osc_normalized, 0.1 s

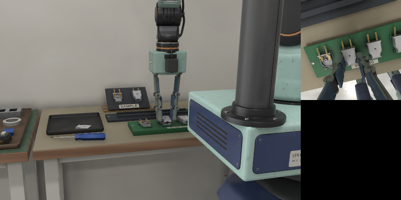R 409 110 901, -1 0 -100, -1 -100 0, 29. Base. Camera -486 393 1179, 94 -24 -25, -25 -97 1

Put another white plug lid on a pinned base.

[0.000, 0.000, 0.000, 0.000, 0.000, 0.000, 0.70, 0.000, 0.000, 0.000]
